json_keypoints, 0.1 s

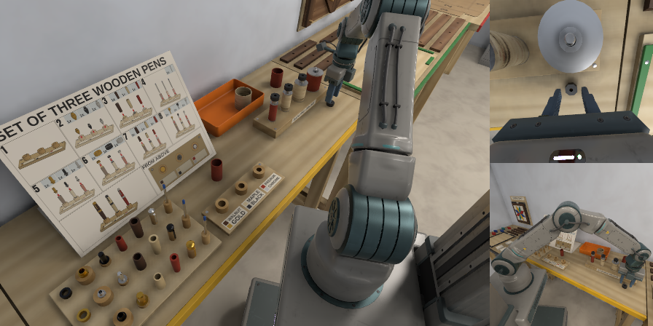R 101 -623 901, 0 -1 -100, -44 -90 1, 39. Base. Camera 216 312 1495, 12 -67 -73, -97 -23 5
{"arm": {"points": [101.3, -621.9, 1021.5, 114.3, -596.2, 901.3, 88.6, -649.3, 901.6]}, "base": [0.0, 0.0, 0.000]}

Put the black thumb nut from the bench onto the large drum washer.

{"arm": {"points": [101.5, -622.2, 1017.5, 114.5, -596.5, 897.3, 88.8, -649.6, 897.7]}, "base": [-0.1, 0.0, 0.000]}
